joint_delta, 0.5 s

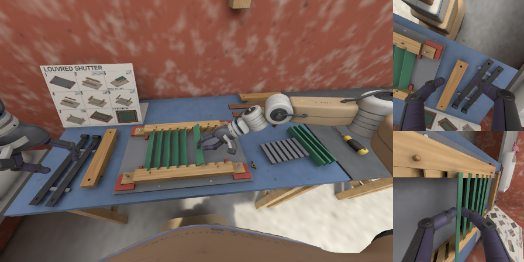R joints 82 39 -102 101 -31 12 63, 398 -59 68, 3 74 -67, 0 67 74, 1, tips 0 -9 145, 0 9 146. L joints 143 54 -130 126 -77 25 90, 307 361 188, 0 0 -100, -43 90 0, 53, tips 0 35 146, 0 -35 146. Torso joints 516. Base. Camera 97 -7 531, 64 -7 -76, -10 -99 0

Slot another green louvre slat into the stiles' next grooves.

R492489499492505493497499t500522488i500465477 L500500500500500500500501t500500500i500499500 B500500500
